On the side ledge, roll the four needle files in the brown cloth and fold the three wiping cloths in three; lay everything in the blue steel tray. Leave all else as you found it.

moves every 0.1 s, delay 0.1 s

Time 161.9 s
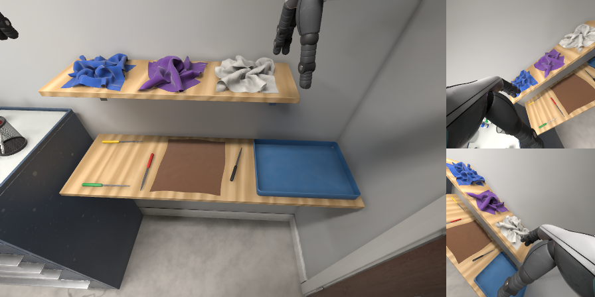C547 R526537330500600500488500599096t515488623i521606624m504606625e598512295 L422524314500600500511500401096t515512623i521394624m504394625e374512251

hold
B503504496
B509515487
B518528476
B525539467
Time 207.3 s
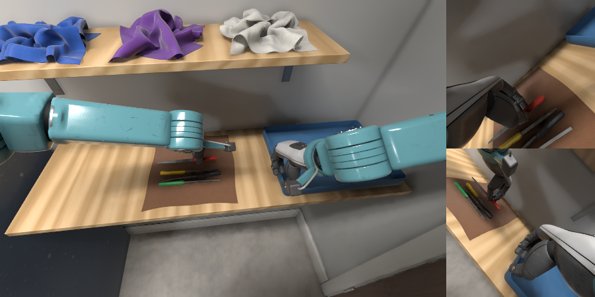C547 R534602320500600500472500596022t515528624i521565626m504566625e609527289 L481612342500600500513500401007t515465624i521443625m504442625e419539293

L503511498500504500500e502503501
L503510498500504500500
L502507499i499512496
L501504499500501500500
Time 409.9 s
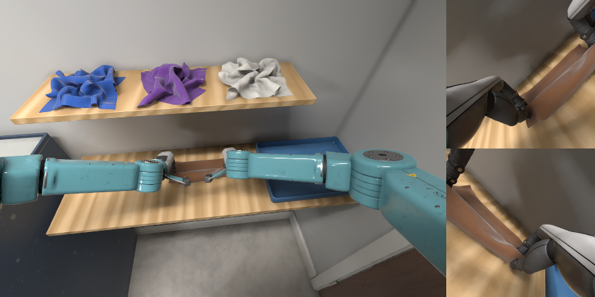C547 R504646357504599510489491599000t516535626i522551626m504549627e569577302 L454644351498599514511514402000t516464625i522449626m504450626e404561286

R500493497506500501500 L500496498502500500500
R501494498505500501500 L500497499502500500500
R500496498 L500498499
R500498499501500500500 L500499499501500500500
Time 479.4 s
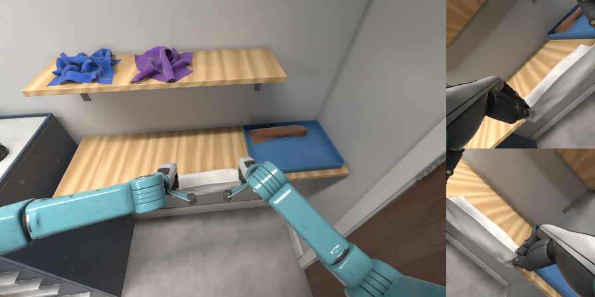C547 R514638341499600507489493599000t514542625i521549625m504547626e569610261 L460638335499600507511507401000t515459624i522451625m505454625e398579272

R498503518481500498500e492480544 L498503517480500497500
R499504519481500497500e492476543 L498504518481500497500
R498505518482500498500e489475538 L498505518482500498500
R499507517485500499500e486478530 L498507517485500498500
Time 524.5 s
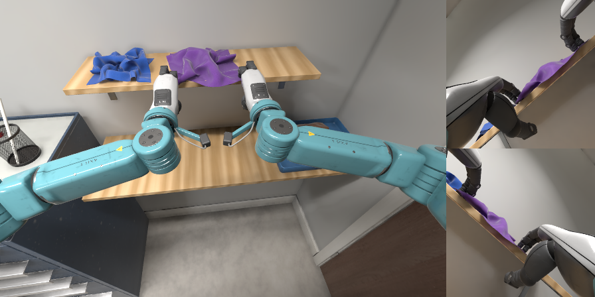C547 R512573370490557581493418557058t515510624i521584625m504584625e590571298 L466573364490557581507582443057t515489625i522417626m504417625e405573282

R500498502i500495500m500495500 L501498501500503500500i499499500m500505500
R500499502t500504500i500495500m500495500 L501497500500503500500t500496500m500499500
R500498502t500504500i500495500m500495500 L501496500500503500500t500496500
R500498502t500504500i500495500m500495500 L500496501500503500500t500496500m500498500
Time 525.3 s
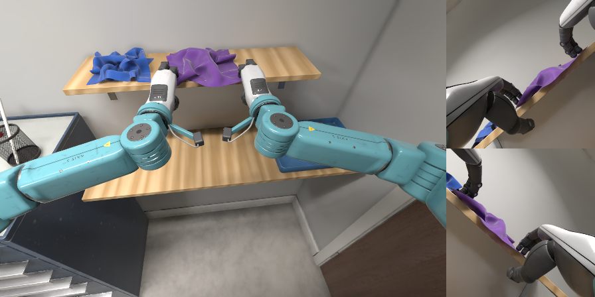C547 R512571371490558581493418557039t515520625i521574626m504574626e590570299 L467570364497557582502582443048t516480625i521415626m504419626e402571281

R500497502t500504500i500495500m500494500 L500497501500504500500t499496500
R500497501t500504500i500494500m500494500 L500497501500504500500i500498500
R500497501t500505500i500494500m500494500e500495502 L500497502500504500500t500496500i500497500e494493499
R500497501t500505500i500494500m500494500 L500497502500504500500
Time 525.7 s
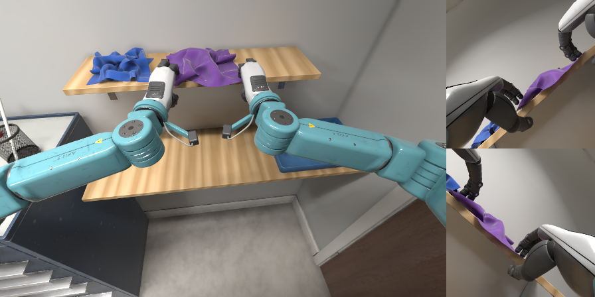C547 R512569371490558581493418557030t516524625i521569626m504569626e589569299 L467569365501557582499582443045t515476625i521414626m504419626e400570280

R500497502t500505500i500494500m500493499 L500497502500504500500t500496500i500497500
R499497502t499505500i500494500m500493499 L500497502500504500500t500497500i500497500
R499497502t499505500i500494500m500493500 L500497502500503500500t500496500
R500497501t500505500i500494500m500494500 L500497502500504500500i500497499
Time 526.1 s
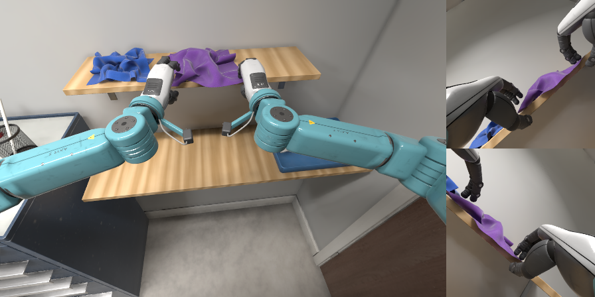C547 R512568372490558581493418557017t516530625i521562626m504562626e589568300 L467568366506557582496582443043t515472625i521410626m504419626e397567280

R500497501t500505500i500494500m500494500 L500497502500504500500t500497500i500497499
R500497502t500505499i500493499m500493499 L500497502500503500500t500497500
Rt500505499i500493499m500494499 L500499502500502500500
Rt500505500i500494499m500494499 Lt500497500
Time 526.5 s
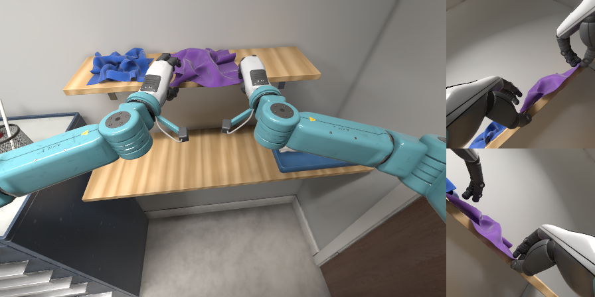C547 R511567373490557581493418557003t515536624i521554626m504554626e589567300 L468567367510557581493582443040t515468625i521407625m504419626e396566279

Ri500495499m500494499 Lt500497500
R500501500t500504500i500494498 Lt500497500
Rt500506500i500495499m500497499 Lt500497500
Rt500507500m500498499 Lt500497500
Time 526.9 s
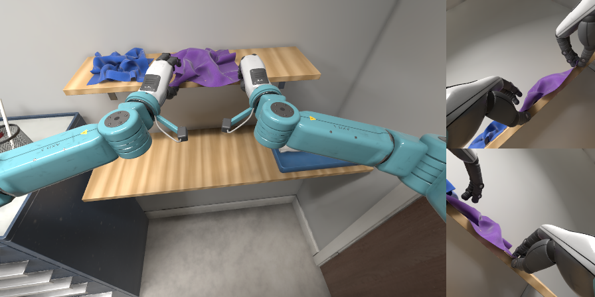C547 R511566373490557581493418557000t515538625i522551626m504551626e589567300 L468567367511557581492582443037t516465625i521407625m504419626e396566279

Rt501509497i499495498m500495498 L500500500t500497500
Rt502519493i498488495m501491496 Lt499497500
Rt503527487i497481492m501487494 Lt499497500
Rt504529486i497480491 Lt500497500
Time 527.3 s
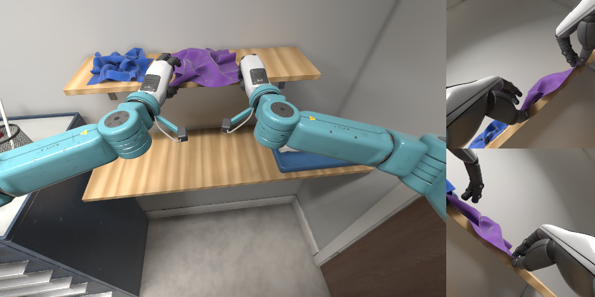C547 R511566373490557581493418557000t515540625i522551626m504551626e589567300 L468567367511557581492582443034t515461625i521407625m504419626e396566279

Lt500496500
Rt505528487 Lt500494500
hold
hold
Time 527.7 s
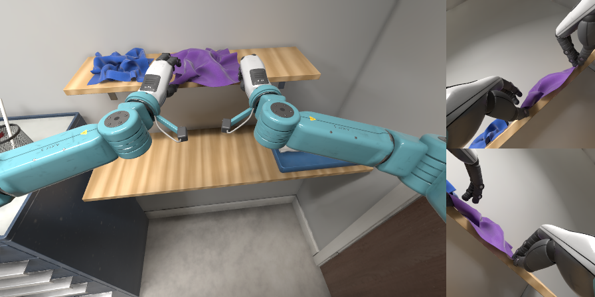C547 R511566372490557581493418557000t512542624i521548625m502548626e589567300 L468567367511557581492582443029t515457625i521407625m504419626e396566279

Lt500497499i500502500m500501499
Lt501492497i500509500m500506499
Rt506521491i499487494m503490495 Lt500499500i500503500m500502500
Rt505516494i499490496m503492496 Li500506500m500504500
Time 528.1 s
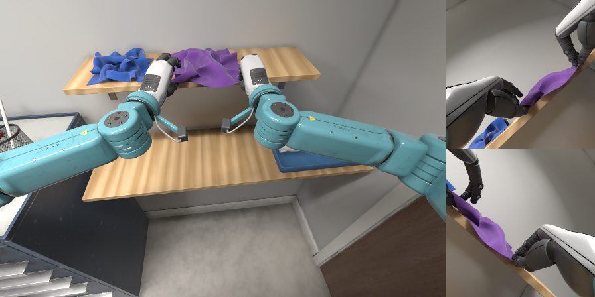C547 R511566373490557581493418557000t512543624i521547625m501550626e589567300 L468567367511557581492582443023t515452624i521409625m504420625e396566279

Rt504511496i500494497m503494497 Li500506500m500504500
Rt504506499i501496499m503495498 Li500506500m500505500
Rt504507498 Li500506500m500504500
Rt504508498i499495498m501494497 Li500505500m500504500
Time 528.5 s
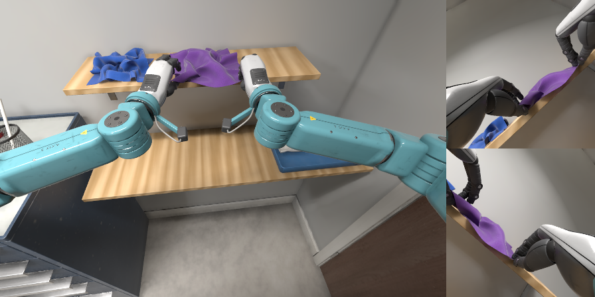C547 R511566373490557581493418557000t512543624i521548625m504551627e589567300 L468567367511557581492582443017t515453625i521417625m504426625e396566279

Rt503510497i499494498 Li500505500m500504500
Ri499493497m500493496 Li500505500m500504500
Rt504512496i499492497 Li500505500m500504500
Rt504513495m501492496 Li500505500m500504500
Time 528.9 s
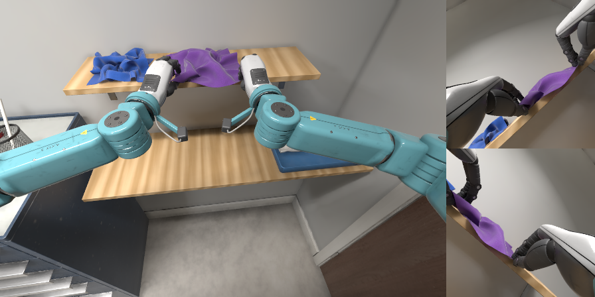C547 R511566373490557581493418557000t513543624i522548625m504551627e589567300 L468567367511557581492582443012t515453625i521423625m504430625e396566279

Rt504514495i498491496 Li500505500m500504500
Rt504515494i498490496m501491496 Li500504500m500504500
Rt504516494 Li500504500m500504500
Rt504517493i498489495m501490495 Li500504500m500504500
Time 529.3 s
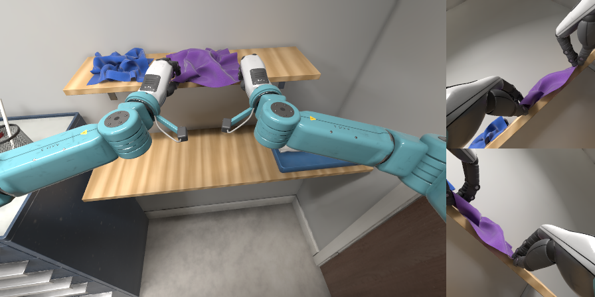C547 R511566373490557581493418557000t513543624i521548625m503551627e589567300 L468567367511557581492582443006t515453625i521429625m504435625e396566279

Rt504518493i498489495 Li500504500m500504500
Rt505520492i498488495 Li500504500m500504500
Rt505520492i499487494m501490495 Li500504500m500504500
Rt505519493 Li500504500m500504500
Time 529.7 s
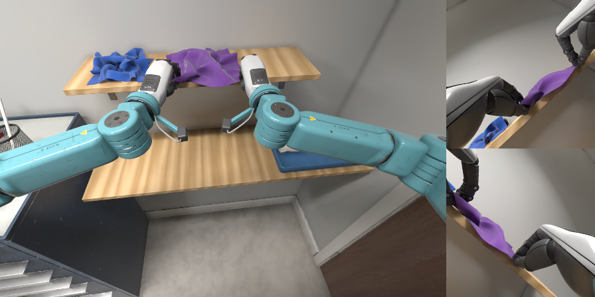C547 R511566373490557581493418557000t511543624i518549625m504550627e589567300 L468567367511557581492582443001t515453625i521434625m504440625e396566279

Rt505515495i501490496m501491496 Li500504500m500505500
Rt504509497i499494498m500493497 Li500505500m500505500
Rt503507498i499495498m500494497 Li500505500m500505500
Li500505500m500506499
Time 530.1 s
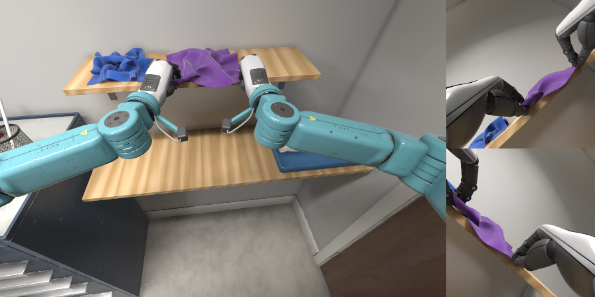C547 R511566373490557581493418557000t512542624i521548625m504550627e589567300 L468567367511557581492582443000t515454625i521438625m504444626e396566279

Li500505500m500506499
Li500505500m500507499
Li500506500m500507499
Li500507500m500502499
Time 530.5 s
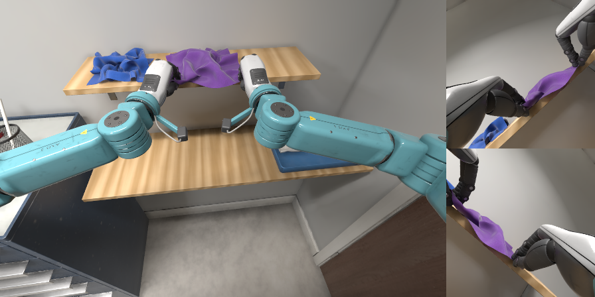C547 R511566373490557581493418557000t512542625i521547625m503550627e589567300 L468566367511557581492582443000t515457626i521443626m504448627e396566279

Li500508499
Li500509498
Lt501486495i499510496m501507497
Lt502476491i498515494m501510496
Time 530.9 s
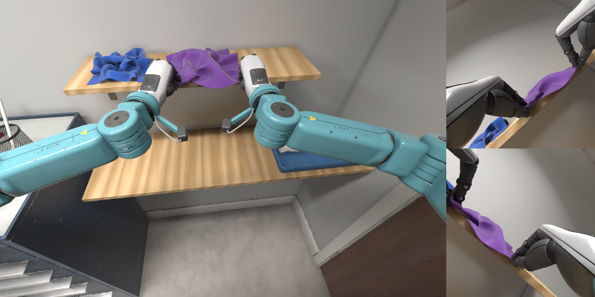C547 R511566373490557581493418557000t512542625i521547625m503550627e589567300 L468566367511557581492582443000t515458626i521446627m504448626e396566279

Lt503468486i498520490m501513494
Lm501512494
hold
hold
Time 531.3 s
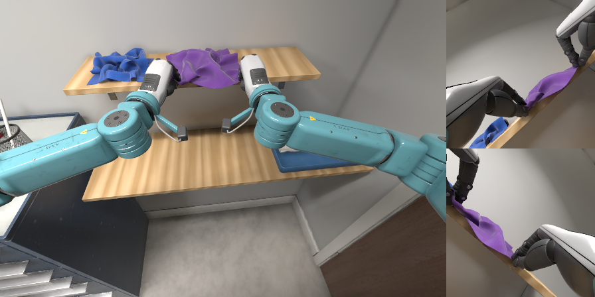C547 R511566373490557581493418557000t512542625i521547625m503550627e589567300 L468566367511557581492582443000t514456625i520445627m502450626e396566279

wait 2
R500502501 L500501501
R500500501 L500500501
R501498501 L501498500
R501495500498500500500 L501494499498499500500
R502491498497500500500t503509497 L501491498497497500500
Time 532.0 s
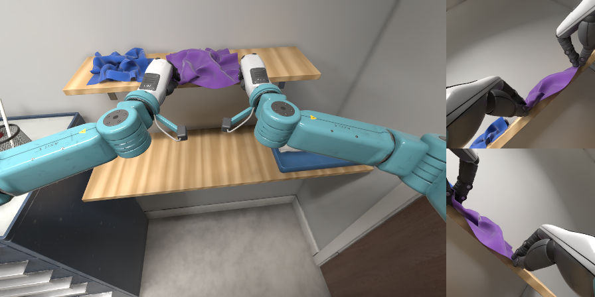C547 R511566372490558581493418557000t512541625i521547625m503550627e589567300 L468566367511557581492582443000t514455625i520445627m503450626e396566279

R503486496496500500500t503510497i499495498m501494497 L500487496496495500500
R504484495495500499500t504511497i499494498 L500484495495495500500
R504483493495500499500t504512496m501493496 L501482493494494501500e505484510
R505483491495500499500t504513495i499493497 L502483491494494501500e508484511
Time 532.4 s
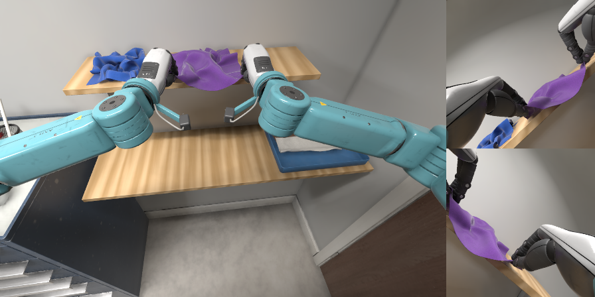C547 R513560371490563577492422562000t512542625i522548625m503550627e590564301 L467560365506563578496578437000t514455625i520445626m503451626e397562282

R505485488494500499500t504514495i498491497m501492496 L502484488494493500500e509487510
R506484486493500499500t504515495i498491496 L502484486494492500500e513488511
R507484482493500499500t504516495i498490496m501492496 L503484482493492500500e514488511
R507485480494500499500t504517494i499490496 L503485481493492500500e514488511
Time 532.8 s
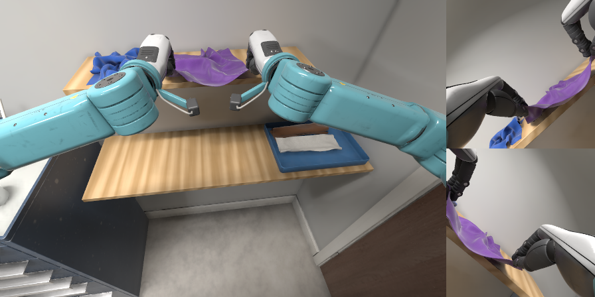C547 R515554365491570571491428569000t512542625i521547625m503549627e592558302 L468554359497569572503572431000t514455625i520445626m503451625e401556286

R506488483495500500500t505518493i499489495m501491495 L503488483495493500500
R504492488496500500500t505519492 L502491487497495500500
R502495494t505520492i499488495m502491495e503492500 L501495493
Rt505521492i499486494m503491495 L500499498499499500500
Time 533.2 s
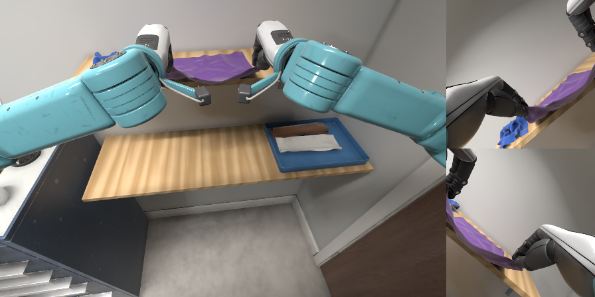C547 R517549358491574567491433573000t512543624i520548625m502549627e594554302 L469549352492574567509567427000t514455625i520445626m503451625e405553290

Rt505522491
Rt504523490m502490494
Rt505523490i498485493
Rt505524489m500489493
